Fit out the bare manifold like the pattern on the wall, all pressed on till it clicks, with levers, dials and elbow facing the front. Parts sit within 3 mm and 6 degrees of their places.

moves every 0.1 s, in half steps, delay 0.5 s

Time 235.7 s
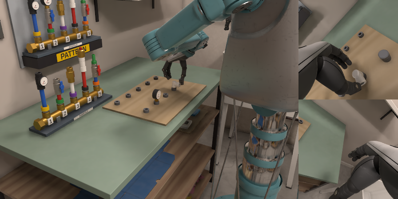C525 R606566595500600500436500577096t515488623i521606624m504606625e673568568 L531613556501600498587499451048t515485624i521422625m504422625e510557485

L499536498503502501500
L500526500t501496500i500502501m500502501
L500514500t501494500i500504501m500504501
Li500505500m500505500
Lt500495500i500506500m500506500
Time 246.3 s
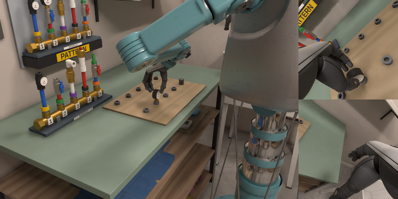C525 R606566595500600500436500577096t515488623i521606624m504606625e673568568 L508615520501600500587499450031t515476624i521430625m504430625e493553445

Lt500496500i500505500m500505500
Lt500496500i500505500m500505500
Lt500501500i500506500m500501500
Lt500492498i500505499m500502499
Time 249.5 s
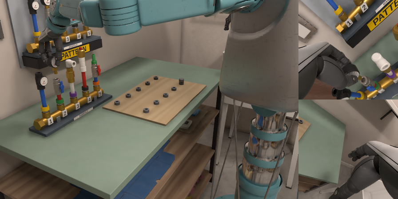C525 R605566595500600500436500577096t515488623i521606624m504606625e673568568 L416574489501600500587500451014t515468624i521439626m505439625e485523423

L504508500501502506500t504470487i499520491
L504510500501502506500t504469487
L504512500
L502512499
L500512500
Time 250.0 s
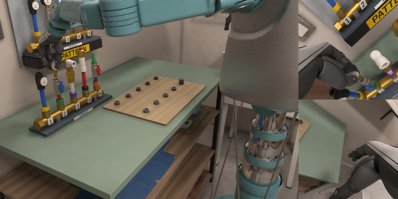C525 R606566595500600500436500577096t515488623i521606624m504606625e673568568 L416575489500600500587500451014t515468624i521439626m505439625e485523423

L500510500
L500512500
L500512500
L500512500
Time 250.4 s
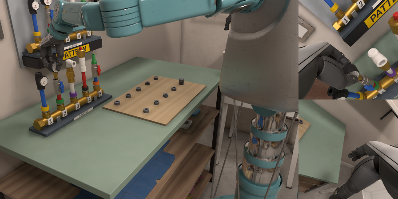C525 R606566595500600500436500577096t515488623i521606624m504606625e673568568 L417578489497600500586503449014t515468624i520439625m504439625e486524421

L500510500
L502514499
L502518499
L504522498
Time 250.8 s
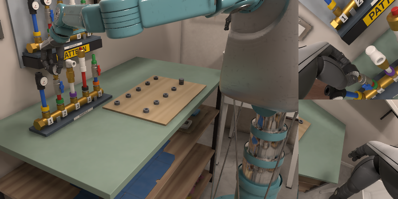C525 R606566595500600500436500577096t515488623i521606624m504606625e673568568 L417580489497600500586503450014t515468624i520439625m504439625e486524422

L504528498
L503532496
L503536496
L505540496
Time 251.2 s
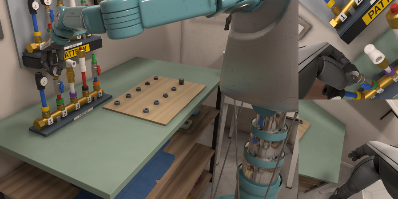C525 R606566595500600500436500577096t515488623i521606624m504606625e673568568 L417581489496600501586504450014t515468624i520439625m504439625e486525422

L505544496
L505548496
L505552496
L494504501499500498500
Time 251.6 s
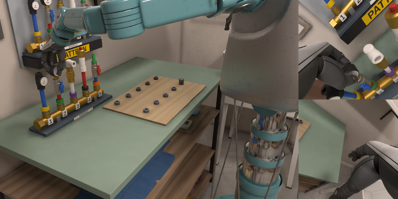C525 R606566595500600500436500577096t515488623i521606624m504606625e673568568 L417581489495600502586505450013t515467624i520439625m504439625e486525421

L496504500496500497500
hold
hold
hold
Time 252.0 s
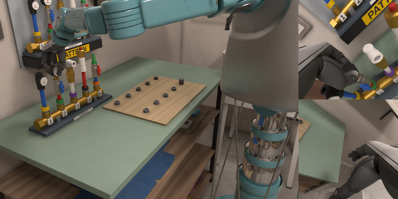C525 R606566595500600500436500577096t515488623i521606624m504606625e673568568 L417582489495600502586506450013t515467624i520438625m504439624e486525421

hold
L502506499498500496500t503474489i500518493m500509496
L502504499t501489497i500508498m500504499
Lt500501500i500499500m501500500
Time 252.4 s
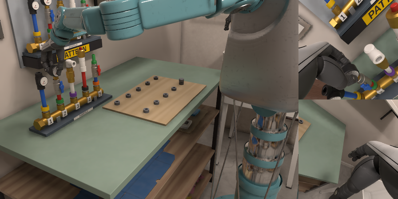C525 R606566595500600500436500577096t515488623i521606624m504606625e673569568 L417581489496600501586504450014t516467624i520439625m504439625e486525421

L502500499t500501500m500499500
L502488499t500501500i500498500m500498500
L503468501t500502500i500498500m500498500
L507430506t500505500i500497500m500496500
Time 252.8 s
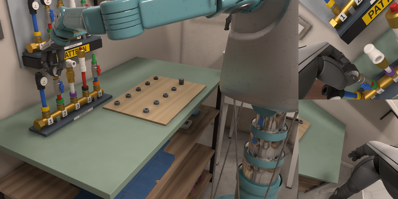C525 R606566595500600500436500577096t515488623i521606624m504606625e673568568 L417581489497600501586503450014t516467624i520438625m504439625e486525422

L519404513t500503500m500498500
L552416535t500506500i501494500m500494500
L584446560t500505500i501496500
L601490574i501497500
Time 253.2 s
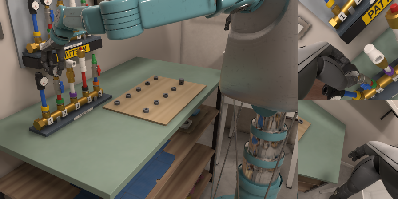C525 R605566595500600500436500577096t515488623i521606624m504606625e673568568 L417580489497600500586502450019t515470624i520435625m504436626e486524421

L605520579499500498500
L607540578e491518537
L609546577
L608546575499500498500
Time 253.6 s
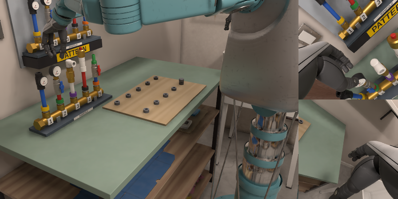C525 R606566595500600500436500577096t515488623i521606624m504606625e673568568 L424563494497600500586503450029t515475624i520431625m504431626e486520421

L608546575
L606548576501500497500
L609548577501500497500e504540584
L608546575e510540592
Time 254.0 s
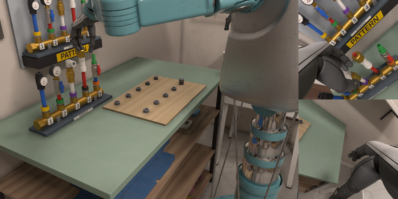C525 R606566595500600500436500577096t515488623i521606624m504606625e673568568 L447567511497600500586502450034t515478624i521429625m504429626e484524428

L606544576499500498500e519542597
L608548575e529544599
L609546577499500498500e539542601
L608546575e549542601
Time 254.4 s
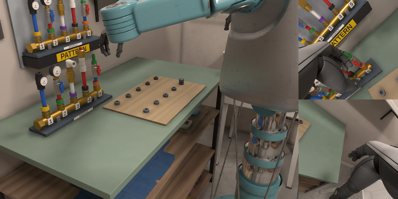C525 R606566595500600500436500577096t515488623i521606624m504606625e673568568 L470577527498600500587501450034t515478624i521429625m504429626e484533444

L608546575499500498500e557538597
L608546575e567534595
L608546575e576530590
L606550574e586528583
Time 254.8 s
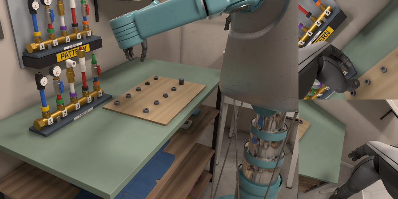C525 R606566595500600500436500577096t515488623i521606624m504606625e673568568 L493587543499600499587500450034t515478624i521429625m504429626e490542465

L602556571502500499500e590524575
L585562559
L565566545
L537558527
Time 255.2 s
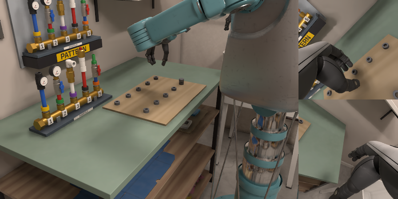C525 R606566595500600500436500577096t515488623i521606624m504606625e673568568 L516597559500600499587499450034t515478624i521429625m504429626e504550485

L514542511
L504522503
hold
hold
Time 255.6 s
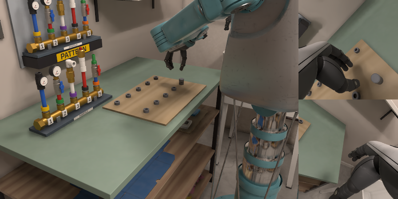C525 R606566595500600500436500577096t515488623i521606624m504606625e673568568 L536609573501600499587499451034t515478624i521429625m504429626e522554499

L499500498499500498500
hold
hold
L500514500501500502500
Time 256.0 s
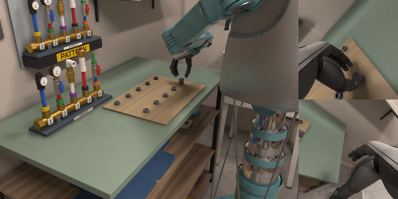C525 R606566595500600500436500577096t515488623i521606624m504606625e673568568 L539616575501600499587499451034t515478624i521429625m504429626e526556499

L500526500504500503500
L499528498
L497520499t500497500i500503500m500503500
L500512500t500494500i500505500m500506500
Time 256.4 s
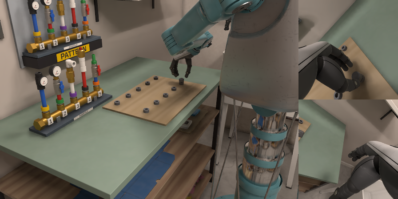C525 R606566595500600500436500577096t515488623i521606624m504606625e673568568 L539616575501600499587498451034t515478624i521429625m504429626e526556499

Li500505500
Lt500496500i500506500m500506500
Lt500501500i500506500m500506500
Li500506500m500506500
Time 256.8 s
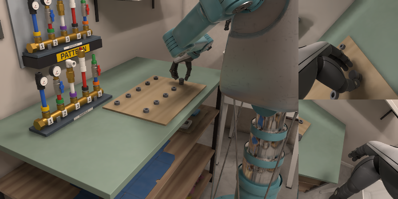C525 R606566595500600500436500577096t515488623i521606624m504606625e673568568 L539621575500600500587500451034t515478624i521429625m504429626e527558498

Li500501500m500506500
Lm500506500
Lt500495499i500504499m500501499
Lt501487497i500509497m500503497
